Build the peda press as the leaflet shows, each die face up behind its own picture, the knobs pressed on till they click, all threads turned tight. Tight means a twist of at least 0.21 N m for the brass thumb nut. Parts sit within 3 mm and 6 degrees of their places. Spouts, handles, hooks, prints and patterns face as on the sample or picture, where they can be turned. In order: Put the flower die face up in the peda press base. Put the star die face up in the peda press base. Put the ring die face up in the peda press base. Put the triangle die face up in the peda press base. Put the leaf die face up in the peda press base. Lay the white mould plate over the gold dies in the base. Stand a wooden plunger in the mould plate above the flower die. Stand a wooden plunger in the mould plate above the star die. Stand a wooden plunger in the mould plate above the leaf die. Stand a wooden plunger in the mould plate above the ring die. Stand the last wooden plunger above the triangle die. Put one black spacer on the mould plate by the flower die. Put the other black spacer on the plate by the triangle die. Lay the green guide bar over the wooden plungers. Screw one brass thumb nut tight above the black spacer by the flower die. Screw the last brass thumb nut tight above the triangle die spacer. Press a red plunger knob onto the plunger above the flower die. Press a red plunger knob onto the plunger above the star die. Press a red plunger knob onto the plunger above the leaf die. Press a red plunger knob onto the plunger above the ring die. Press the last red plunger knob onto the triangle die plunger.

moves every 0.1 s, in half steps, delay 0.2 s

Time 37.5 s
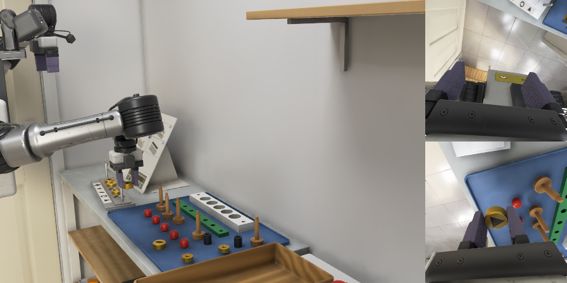C512 R430619649500600500591500541035e457551577 L363532691500600500560500420094e310518745

R459496599500504500500e482496607
R461510595502506500500e478506603
R468536578e482524585
R481570547e490540557
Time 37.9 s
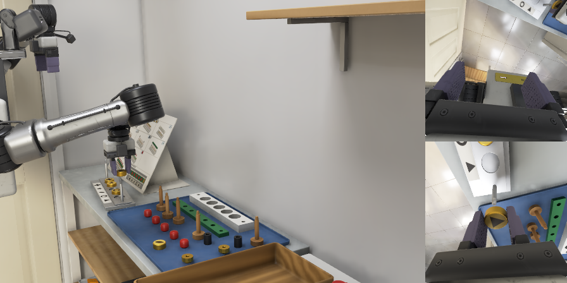C512 R421617670500600499593500537035e453549601 L363532691500600500560500420094e310517745

R493584518e498546532
R500576504e501544518
R502558500500500500500e501534510
R502538498
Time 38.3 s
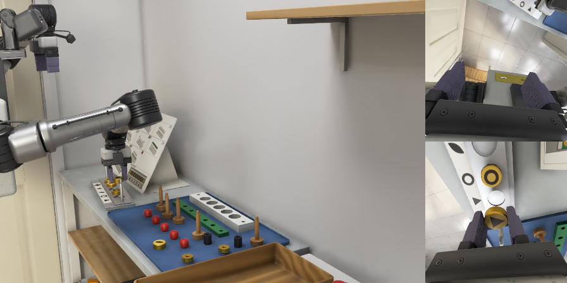C512 R417630679500600500593500536035e452558610 L363532691500600500560500420094e310517745

R502518498
hold
R500500500
hold
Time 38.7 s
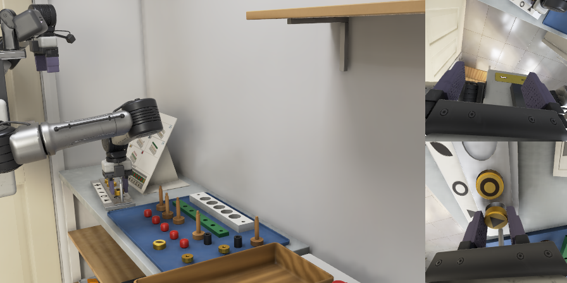C512 R418638679500600500593500536035e452561611 L363532691500600500560500420094e310518745

hold
R502506498
R502514498500502500500
R500516498
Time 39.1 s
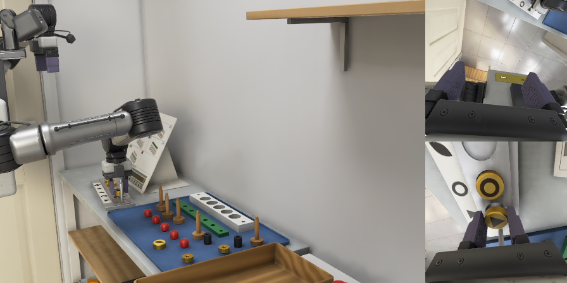C512 R418638679500600500593500536035e452561611 L363532691500600500560500420094e310518745

R500512500
R500508500
R500504500
hold
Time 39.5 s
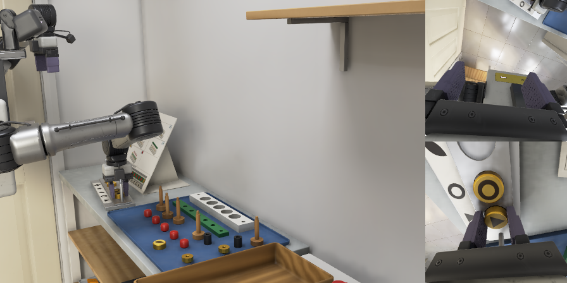C512 R418641679500600500594500535035e452563611 L363532691500600500560500420094e310518745

hold
R500502500500500500517
hold
hold
hold
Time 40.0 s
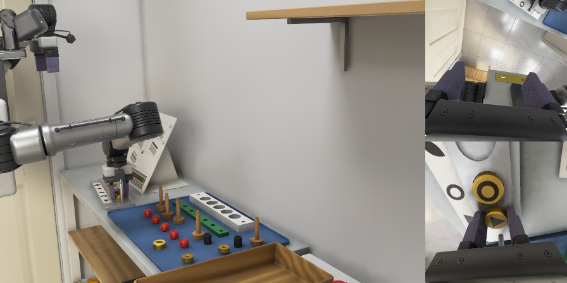C512 R418641679500600500594500535040e452563611 L363532691500600500560500420094e310518745

hold
hold
R500492500
R502482496
R509470481
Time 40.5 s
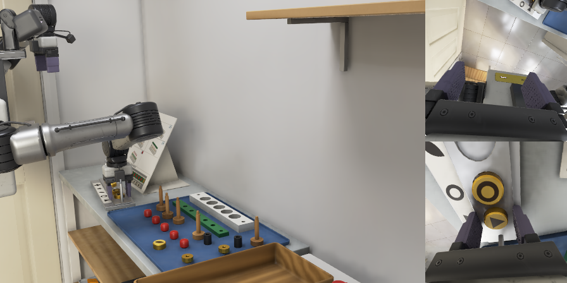C512 R418641679500600500594500535052e452563611 L363532691500600500560500420094e310518745

R519460457500498500500
R531458434e519468427
R538464415500496500500e521468405
R543472403e518476393
